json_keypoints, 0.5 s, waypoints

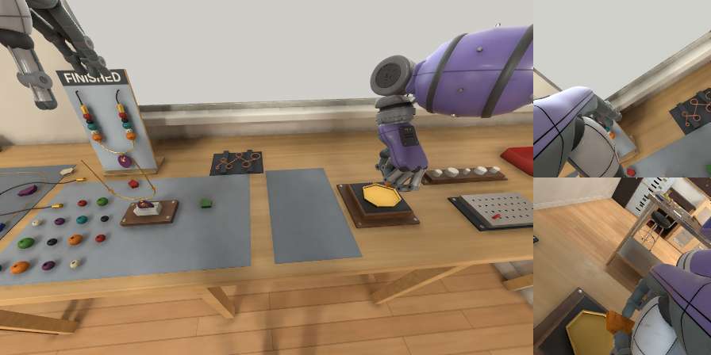R 421 -332 85, 0 0 -100, -100 -6 0, 10, tips 17 29 107, 18 64 108, 6 45 63, -10 43 56. L 468 205 314, 0 0 -100, -100 0 0, 96, tips 15 12 123, 21 -106 124, 4 -106 125, -13 -107 122. Base. Head -8 46. Camera 179 -11 392, 69 -10 -71, -14 -99 0
{"right": {"points": [421.0, -332.5, 205.1, 436.3, -331.6, 85.1, 406.2, -333.4, 85.1], "thumb": [16.7, 29.0, 106.9], "index": [17.6, 63.5, 108.1], "middle": [6.2, 44.6, 62.9], "ring": [-9.9, 42.9, 55.7]}, "left": {"points": [468.1, 205.7, 433.6, 410.4, 205.3, 313.5, 526.4, 205.3, 313.7], "thumb": [15.1, 12.0, 123.1], "index": [21.1, -105.7, 124.2], "middle": [4.0, -106.2, 125.3], "ring": [-12.5, -106.9, 121.5]}, "base": [0.0, 0.0, 0.000], "head": [-0.136, 0.794]}

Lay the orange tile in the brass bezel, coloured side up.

{"right": {"points": [403.3, -329.8, 165.4, 413.3, -332.5, 45.4, 393.7, -328.3, 45.4], "thumb": [16.6, 34.9, 103.9], "index": [18.7, 57.4, 105.4], "middle": [6.2, 44.1, 63.4], "ring": [-9.8, 42.5, 56.1]}, "left": {"points": [468.0, 205.5, 433.6, 410.3, 205.1, 313.5, 526.3, 205.1, 313.8]}, "base": [0.1, 0.1, 0.000]}
